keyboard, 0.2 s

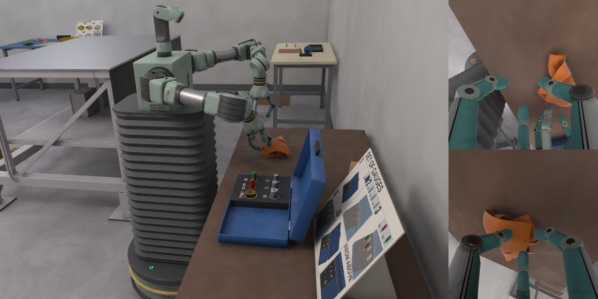R 148 671 1577, 42 88 22, -73 18 66, 40, tips 0 -28 146, 24 14 147, -24 14 147. L 146 594 1741, 0 100 -1, 100 0 -2, 55, tips 0 36 146, 31 -18 146, -31 -18 146. Base. Camera 735, -2 40 92, 100 4 0

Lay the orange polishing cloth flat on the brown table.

R> d8 f14 w5 l1 x1
